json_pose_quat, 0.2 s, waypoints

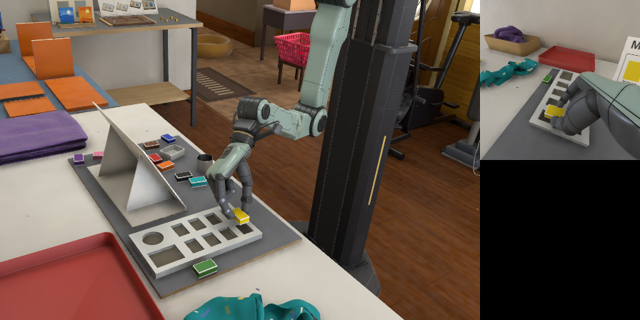R 539 283 63, -4 47 -88, 100 9 0, 12, tips 20 35 148, 21 77 150, 8 54 76, -14 52 67. Base. Camera 1016 1057 689, -46 -75 -47, -87 49 6
{"arm": {"position": [0.539, 0.283, 0.063], "rotation": [0.181, -0.655, -0.715, -0.166], "gripper": 0.012, "thumb": [0.020, 0.035, 0.148], "index": [0.021, 0.077, 0.150], "middle": [0.008, 0.054, 0.076], "ring": [-0.014, 0.052, 0.067]}, "base": [0.000, 0.000, 0.000]}

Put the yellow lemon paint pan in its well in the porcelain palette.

{"arm": {"position": [0.538, 0.300, 0.056], "rotation": [0.183, -0.659, -0.709, -0.169], "gripper": 0.000, "thumb": [0.021, 0.047, 0.146], "index": [0.023, 0.066, 0.147]}}
